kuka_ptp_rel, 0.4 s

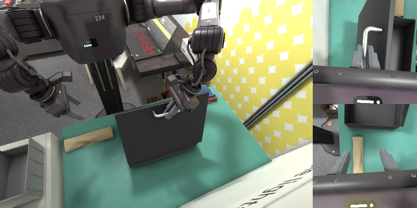R joints 123 63 -105 127 -71 29 71, 390 -153 366, 0 37 -93, 100 -1 0, 62. L joints 112 47 -105 92 -65 34 44, 543 135 369, 3 -50 -87, -98 14 -11, 10. Torso joints 808. Base. Camera 776 -58 848, -50 30 -82, 44 90 6

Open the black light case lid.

R: PTP_REL {A1 0.05, A2 0.08, A3 0.04, A4 0.16, A5 -0.01, A6 -0.01, A7 0.09}
L: PTP_REL {A1 -0.75, A2 -6.84, A3 -1.24, A4 -11.80, A5 -1.05, A6 4.84, A7 -4.48}
L: GRIP(0.0)
